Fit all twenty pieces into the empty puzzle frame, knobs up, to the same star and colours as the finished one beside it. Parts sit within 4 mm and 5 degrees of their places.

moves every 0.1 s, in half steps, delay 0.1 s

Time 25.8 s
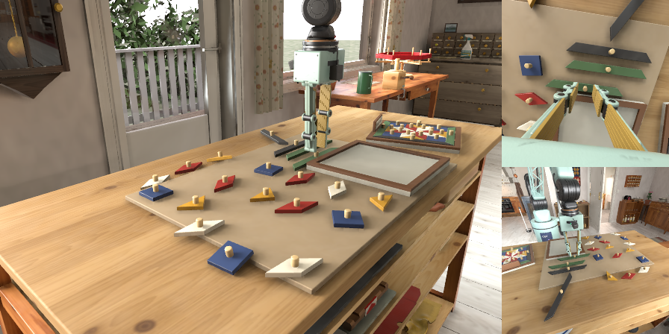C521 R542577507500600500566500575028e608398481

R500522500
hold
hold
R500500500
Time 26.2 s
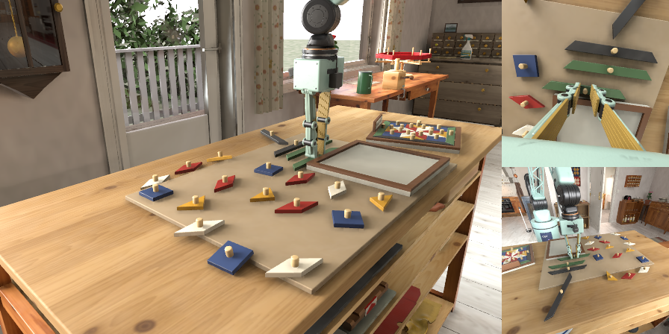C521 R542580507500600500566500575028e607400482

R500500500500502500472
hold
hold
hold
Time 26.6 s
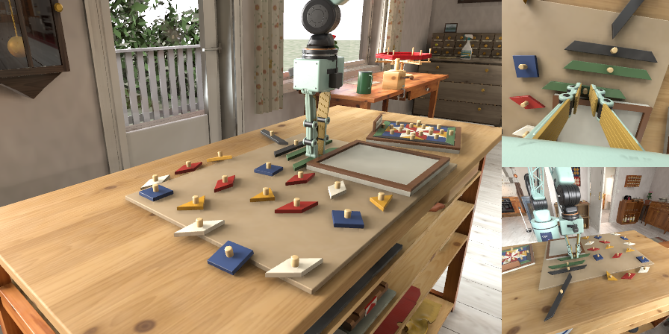C521 R542580507500600500567500574012e607400482

hold
hold
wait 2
R500488500
R500474500
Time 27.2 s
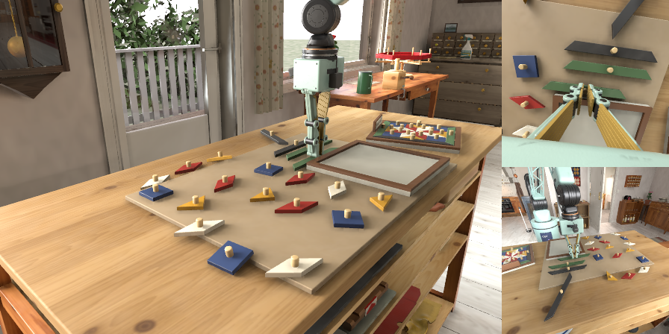C521 R542580507500600500567500574011e607399482

R501456498
R508448496
R532448483
R558458467
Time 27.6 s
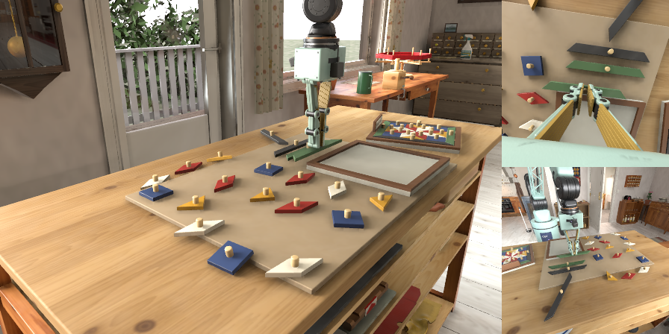C521 R543570507500600500567500574011e614393479

R585474450
R601490442
R609498437
R611500437
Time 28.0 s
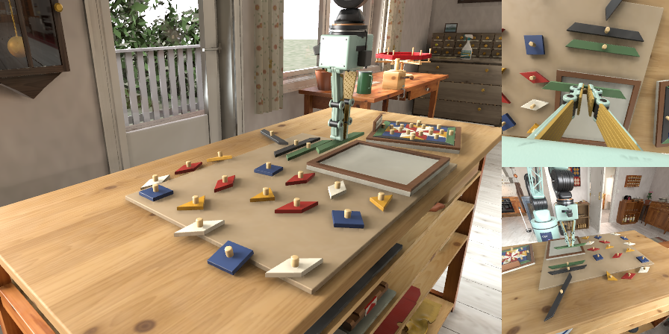C521 R562566496498600501567500574011e627382471

R613500435496498495500
R610500436
R601502442
R590504449
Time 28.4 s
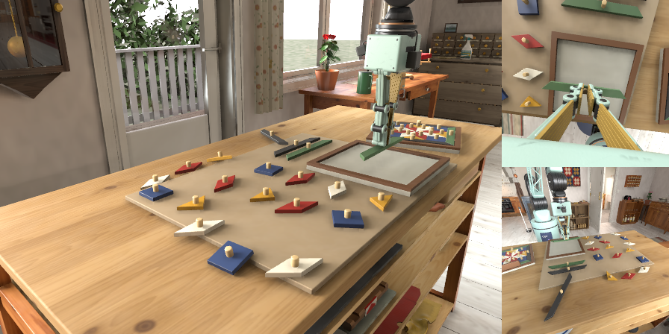C521 R585565482498600501566501575011e638375464

R573508459
R555512468
R530514482
R512514494
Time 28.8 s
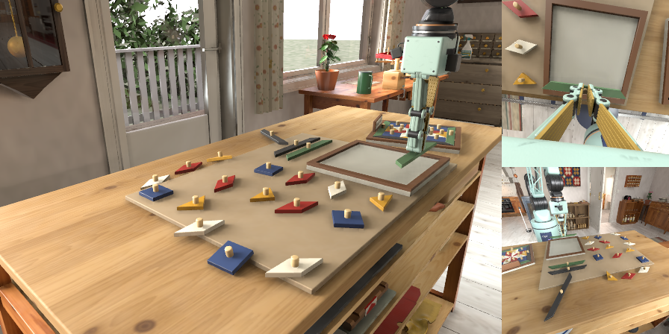C521 R599567474499600501566500575011e641373462

R503510500
R500506500
R501502498
hold
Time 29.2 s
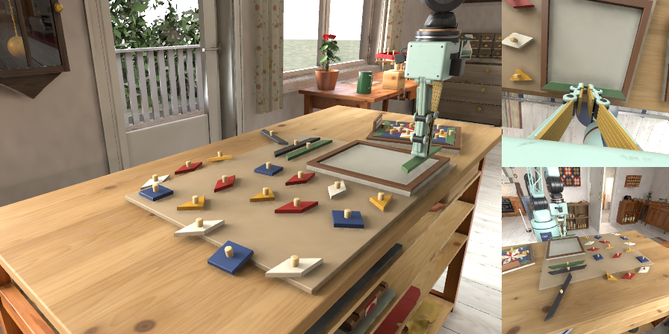C521 R600569474500600500566500575011e640374462

hold
hold
R500510500
R500520500500502500500
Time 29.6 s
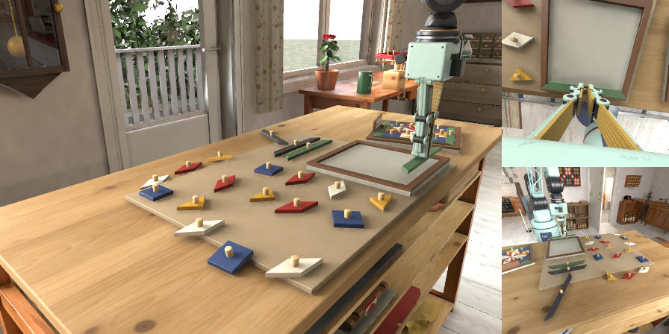C521 R600570474500600500566500575011e639374462

R498524499
R501520498
R500516500
R500514500
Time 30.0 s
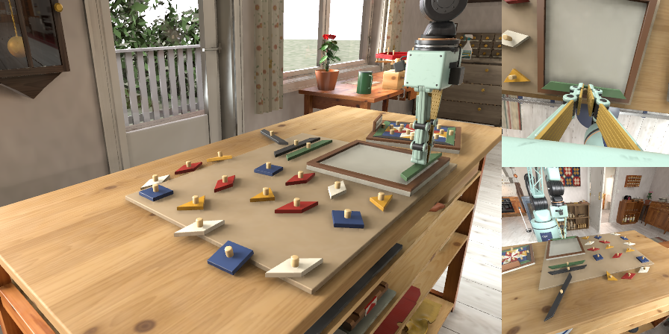C521 R600574473500600500567500574011e634377464

R500512500
R500510500
R500506500
R502502497
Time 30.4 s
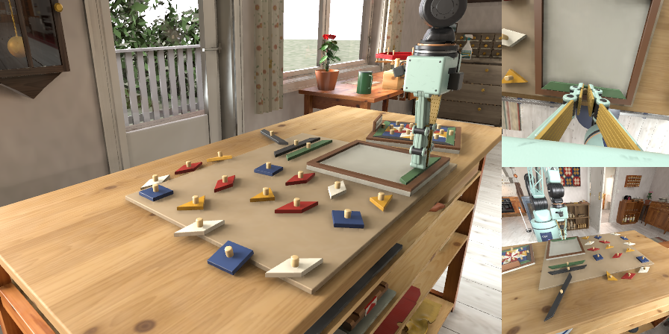C521 R600577473500600500567500574011e631379464

R502502497
hold
hold
R501504498500500500510
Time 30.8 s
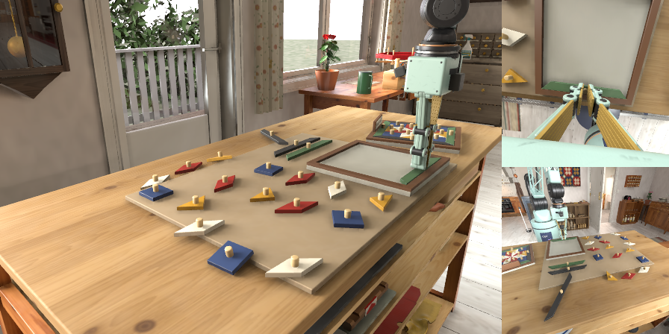C521 R600577473500600500567500574011e631379464

hold
hold
R502500501
hold
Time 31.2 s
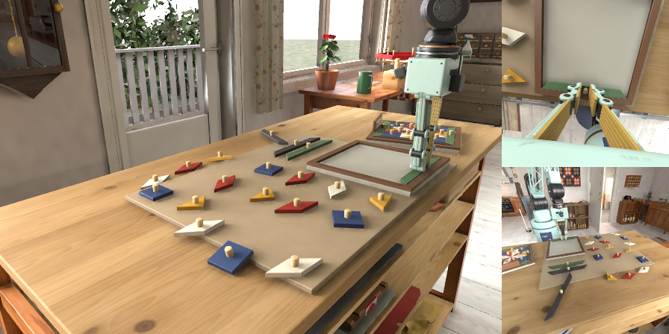C521 R601577473500600500567500574021e631379464

hold
hold
R500488500
R499474502500500500535
R495458504
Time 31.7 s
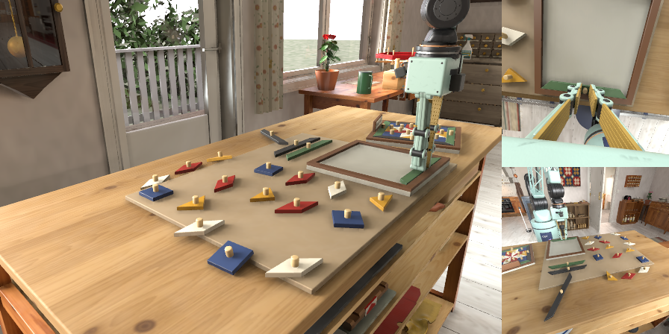C521 R601575473500600500567500574021e634377463

R485452511
R461458534
R438474556
R415490574
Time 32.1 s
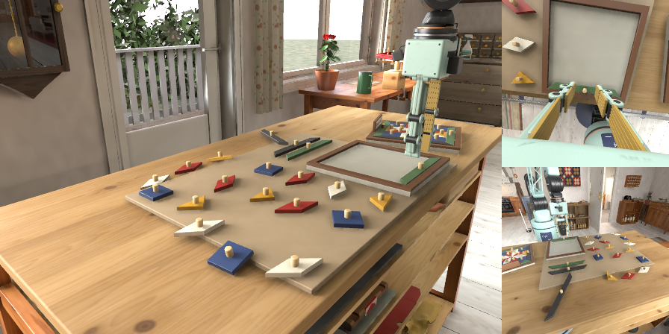C521 R595566478499600500567500574056e640374464

R407498581
R404502586
R405502585
R405500585
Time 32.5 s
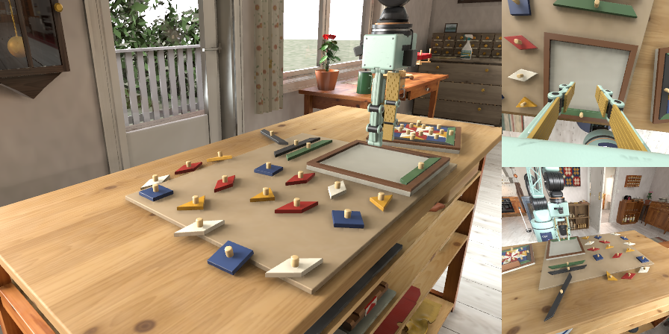C521 R576565495501600499567500574056e631381474

R404502586
R404504586
R406504583
R414504579
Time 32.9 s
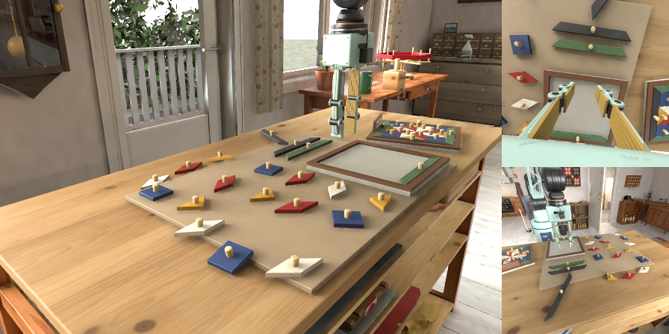C521 R556565513502600498567500574056e620390484

R424508569
R440520553
R459528537
R479528519
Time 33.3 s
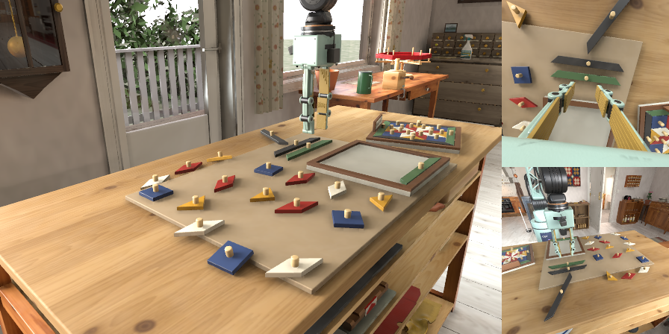C521 R541568526502600499567500574056e612398491

R493522507
R497512500503498502500
hold
hold
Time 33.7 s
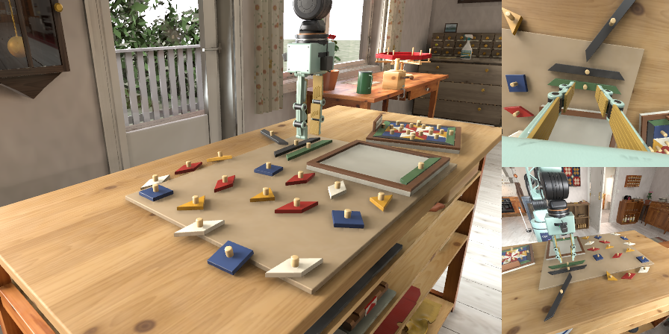C521 R539571527501600500566500575056e610400491

hold
hold
R500510500500500500472
R499522502
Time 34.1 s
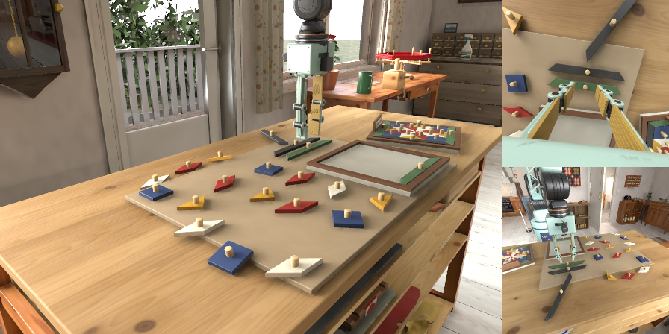C521 R539572527500600500566500575056e610400491

R499532502
R499534502
R500528500
R500520500
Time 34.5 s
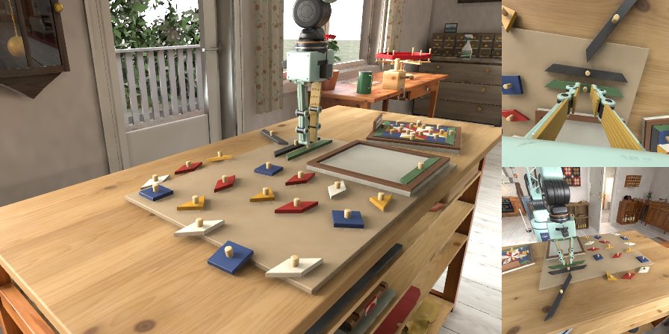C521 R539578527501600500566500575028e607404493

hold
R500502500
R500500500
R500500500500500500472
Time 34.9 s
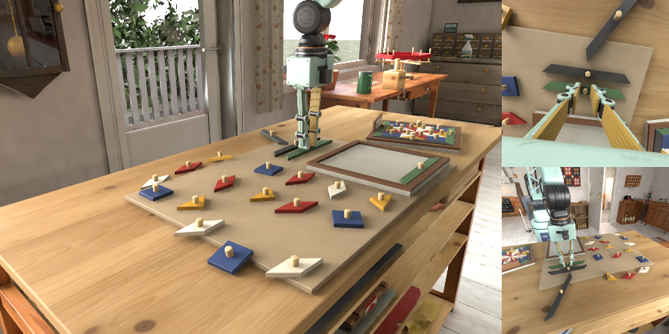C521 R539580527500600500566500575028e606404493

hold
hold
hold
hold
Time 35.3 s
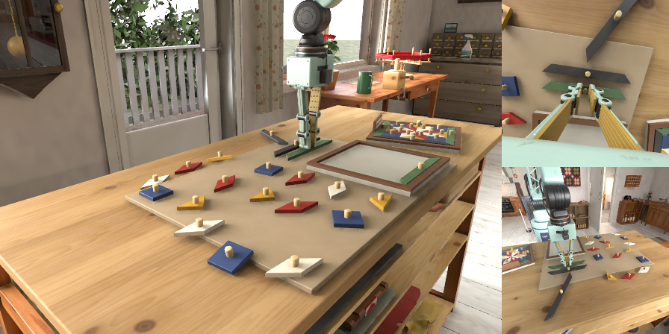C521 R539580527501600500566500575012e606404493

hold
hold
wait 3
R500486500
R500472500
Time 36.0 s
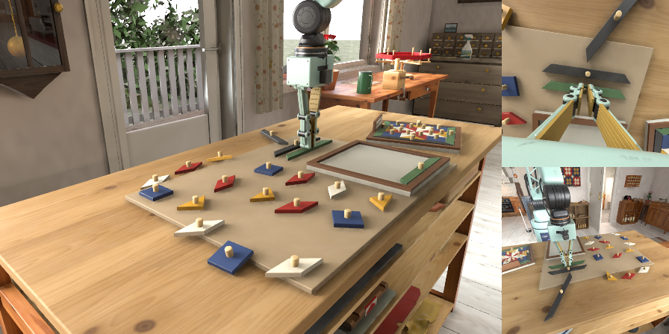C521 R539579527501600500566500575011e607404493

R500452500500496500500
R501444498500488500500
R510446493500466500500
R515462489500444500500
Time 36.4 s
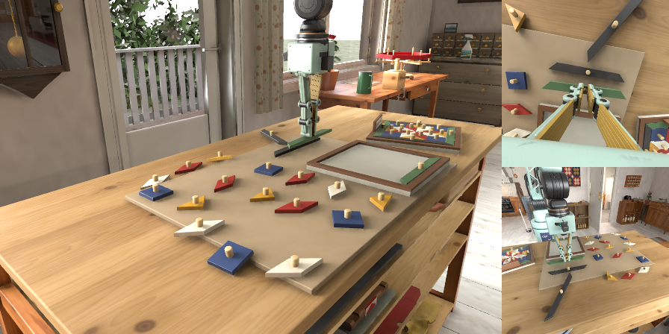C521 R540568527500600501557500582011e613398490

R518480486498434499500
R516492484498432499500
R516500484498430499500
R519500484500430497500
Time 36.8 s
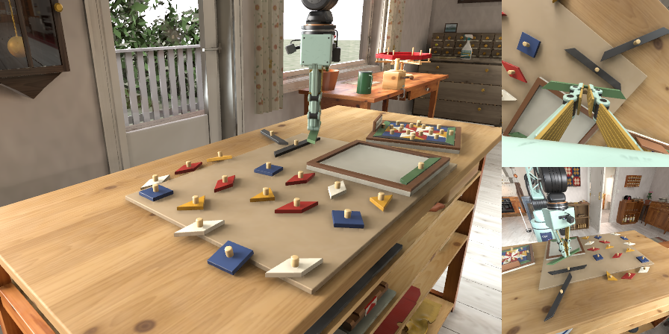C521 R544566523500600500510500600011e616394488

R519500484501432498500
R518500486500432500500
R518500486498432499500
R518500486498432499500
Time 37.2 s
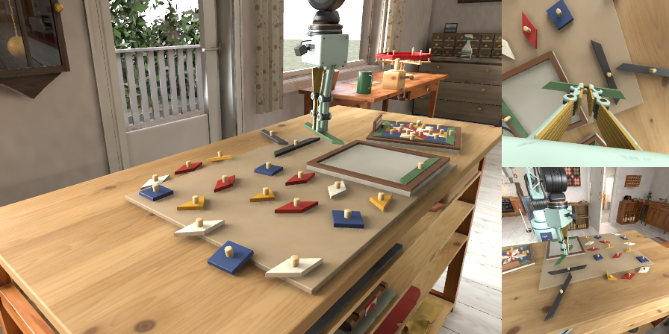C521 R548566520500600500459500591011e618392486

R517500483498430499500
R517498483500430500500
R516498484500430500500
R519500484498430499500
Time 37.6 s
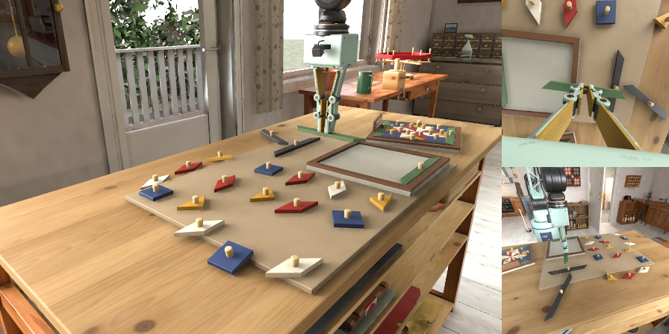C521 R551565517500600500419500559011e620390484

R518502486498430499500
R518500486498432499500
R519498484500432500500
R517498483500430500500
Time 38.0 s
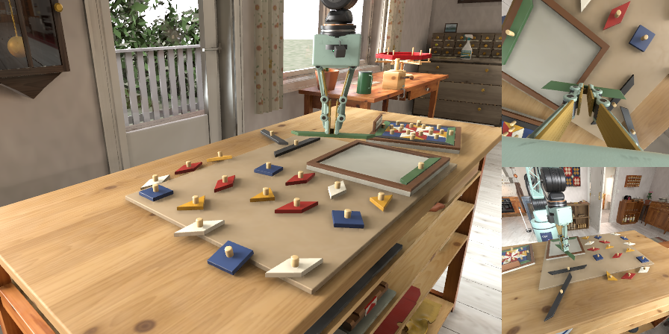C521 R555566514500600500401500511011e622389483

R516500484500430500500
R518502486500430497500
R518500486498430499500
R518500486498432499500
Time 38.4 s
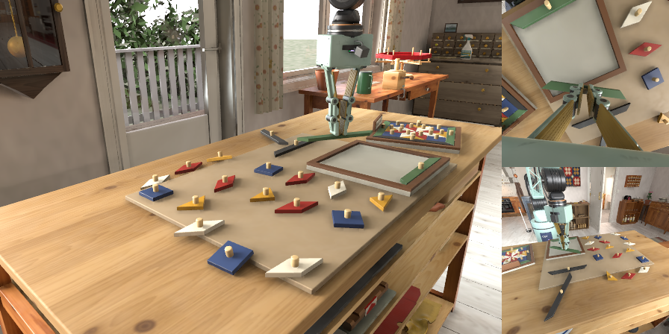C521 R559566510500600500408500460011e623387481

R518508486500436500500
R514514488500444500500
R509514491500464500500
R505512496498484499500
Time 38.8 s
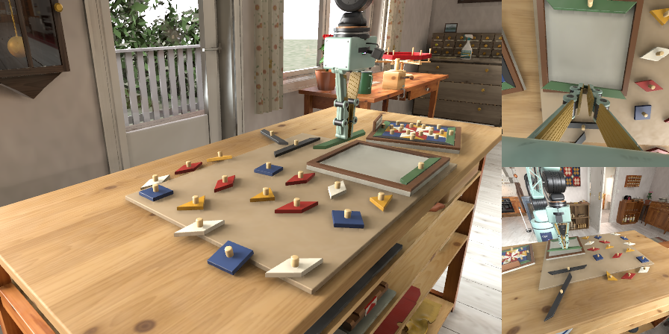C521 R562568508500600500431500428011e623387480

R501510498500494500500
hold
R500504500
hold
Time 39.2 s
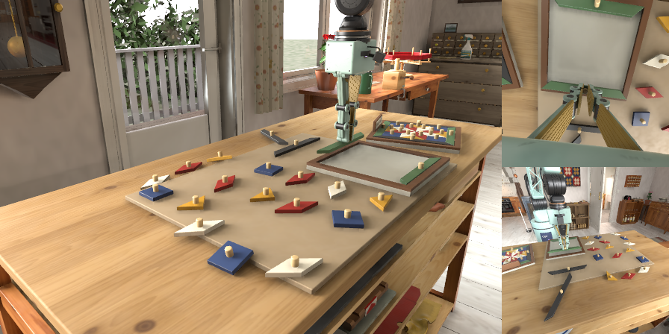C521 R562569508500600500433500426011e623387480

R500500500500498500500
hold
R500500500
hold
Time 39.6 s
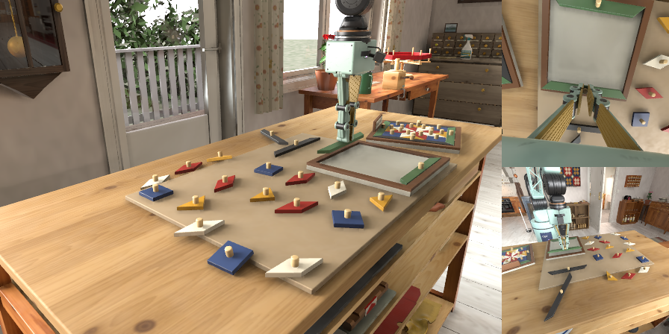C521 R562569508500600500434500425011e623387480

R500502500
R500508500
R500516500
R501522498
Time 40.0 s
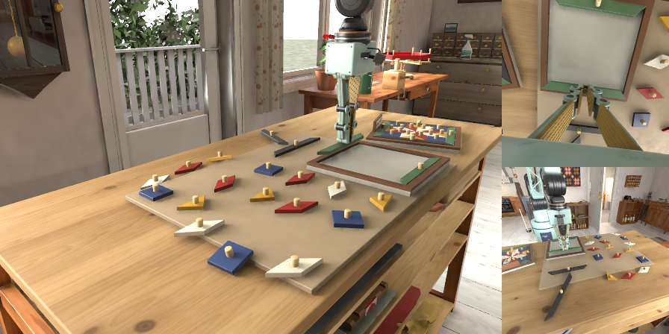C521 R562571508500600500434500425011e621388481

R501520498
R498516499
R500514500
R500512500
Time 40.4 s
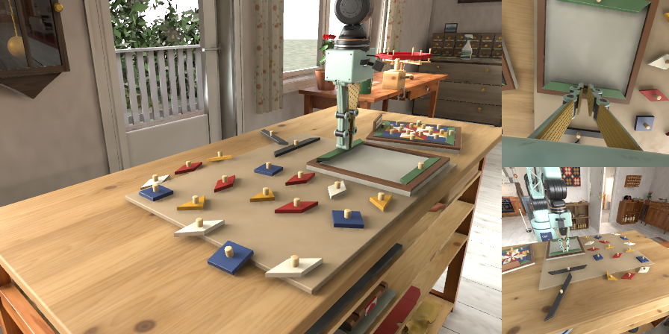C521 R562575507500600500434500425011e619390482

R500510500
R499506502
R498504503
hold
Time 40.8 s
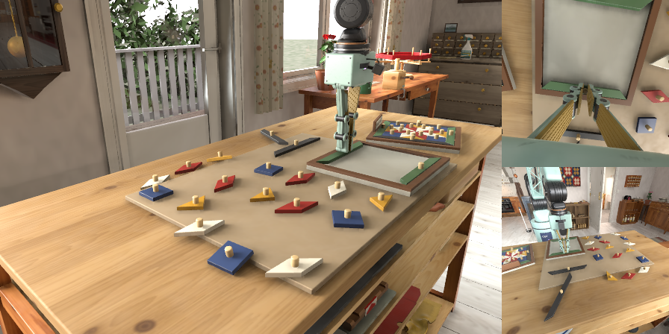C521 R562577508500600500434500425011e618391483

R499502502
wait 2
R498502499500498500510
hold
R500502500500500500500
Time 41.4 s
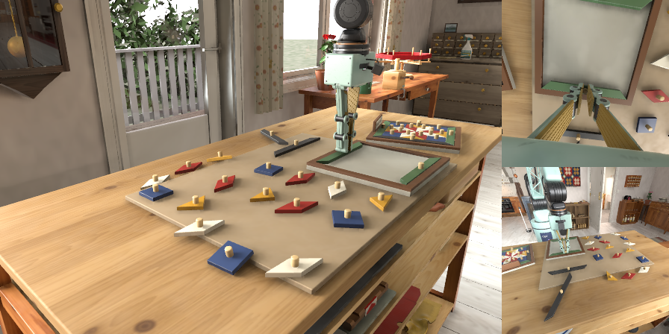C521 R562577508500600500434500425013e617391483

hold
hold
hold
R500488500
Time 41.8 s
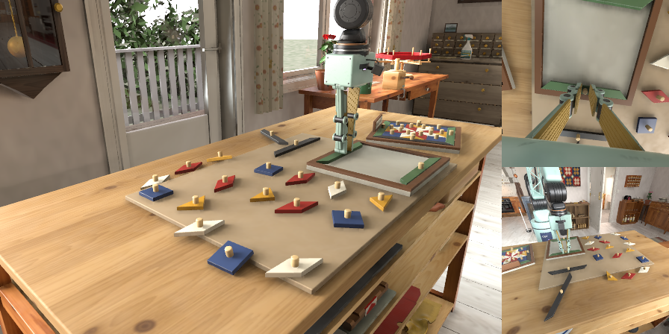C521 R562577508500600500434500425021e617392483

R499476502500500500535
R495458504500502500500
R486452512500504500500
R462456532500512500500
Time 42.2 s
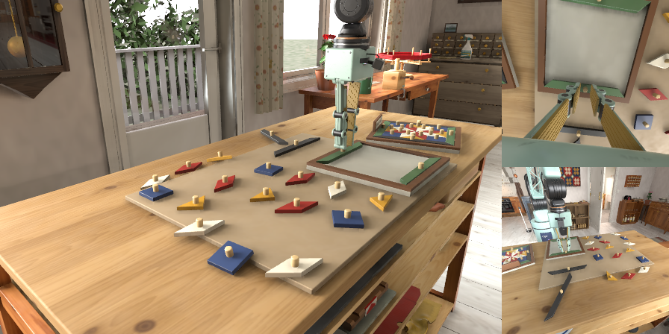C521 R561571508500600500433500426041e622388481

R439472555498520499500
R419490572498526499500
R413500578500530500500
R416506573502528501500
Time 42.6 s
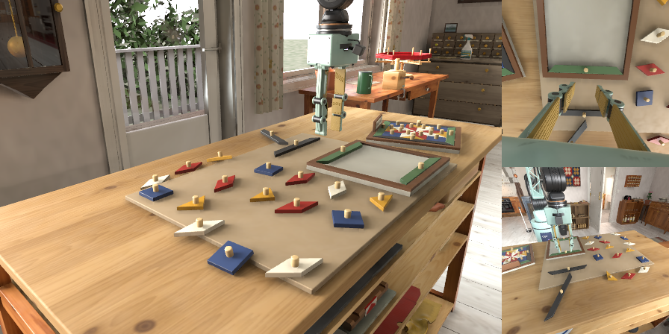C521 R547565520501600499423500437056e616394488

R426510565502524501500
R445518549503518502500
R460528535503514502500
R478528517
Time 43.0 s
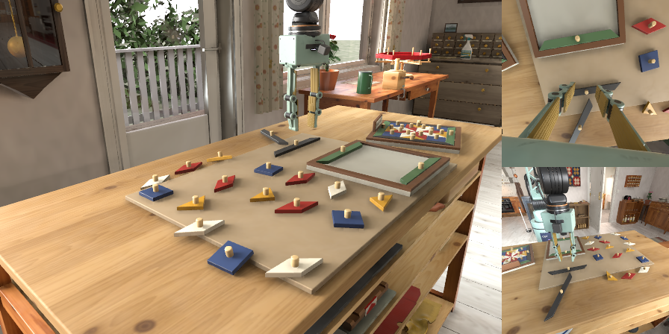C521 R534568533502600498413501450056e608403495

R491522506
R500512500
hold
R500500500
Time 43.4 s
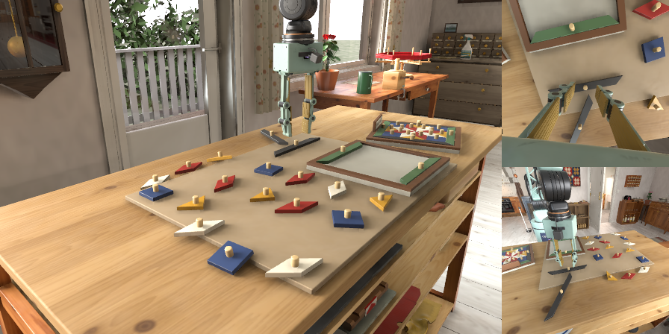C521 R532572534501600499412501452056e606405495

hold
hold
hold
R500510500502502501472
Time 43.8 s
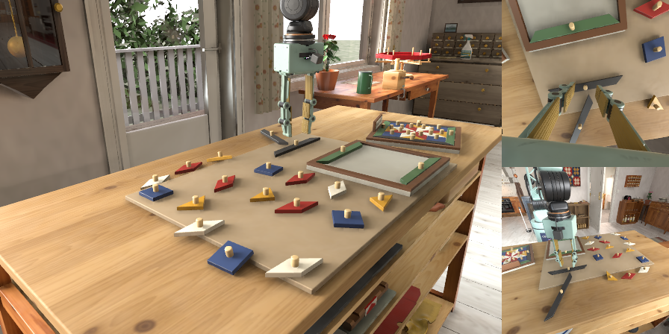C521 R532572534500600500412500452056e607405495

R500520497
R500528497
R501532498
R500528500
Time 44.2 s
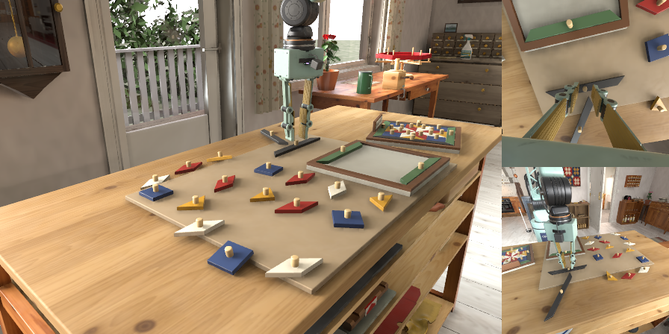C521 R532577534500600500412500453028e604407496

R500520500
R500508500
hold
R500500500
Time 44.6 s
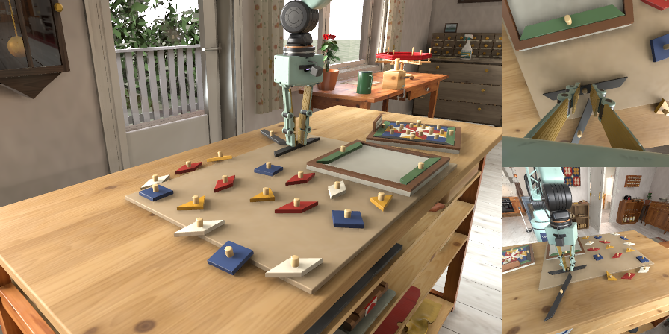C521 R532580534500600500412500453028e603409496

R500500500500500500472
hold
hold
hold
hold
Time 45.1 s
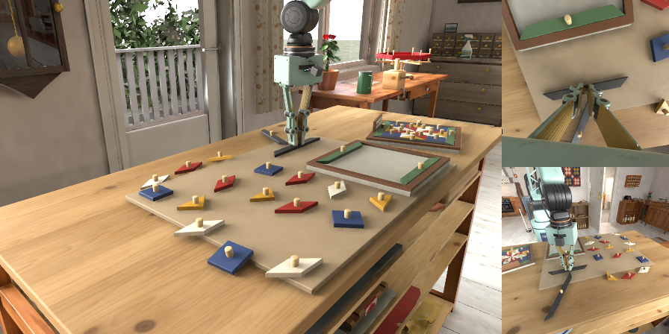C521 R532580534500600500412500453011e603409496

hold
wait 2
R500488500
R500472500
R502454497500502500500
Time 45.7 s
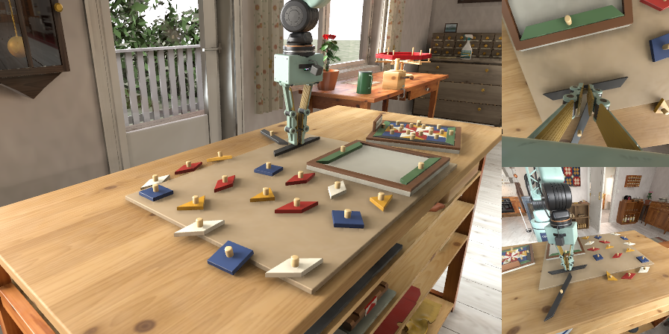C521 R532577534500600500412500453011e604407496

R504446491498508499500
R517448466498524499500
R530458440498542499500
R539478417500556500500
